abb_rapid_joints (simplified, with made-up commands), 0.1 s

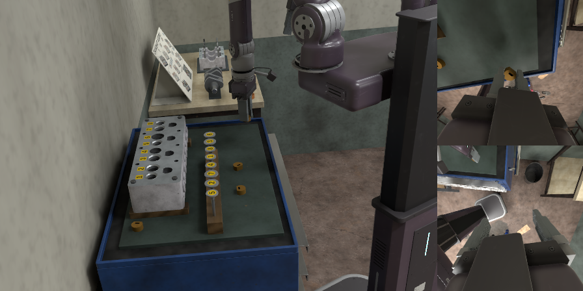R joints -24 9 29 102 23 34 -73, 395 12 281, 5 26 -96, 98 -20 0, 94. L joints 14 28 43 108 -13 2 39, 326 255 84, -2 0 -100, 63 -78 -1, 26. Torso joints 957. Base. Camera -854 950 736, 78 -39 -48, -48 -87 -8
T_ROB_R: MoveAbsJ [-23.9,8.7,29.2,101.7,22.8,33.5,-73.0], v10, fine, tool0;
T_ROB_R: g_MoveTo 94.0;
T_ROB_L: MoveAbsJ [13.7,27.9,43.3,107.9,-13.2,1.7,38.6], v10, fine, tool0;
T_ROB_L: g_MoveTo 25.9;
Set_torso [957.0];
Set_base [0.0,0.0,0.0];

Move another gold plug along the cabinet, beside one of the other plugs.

T_ROB_R: MoveAbsJ [-23.9,8.8,29.1,101.6,22.7,33.5,-73.0], v20, fine, tool0;
T_ROB_L: MoveAbsJ [21.2,15.9,51.4,111.9,-17.8,2.2,39.8], v500, fine, tool0;
T_ROB_L: g_MoveTo 0.0;
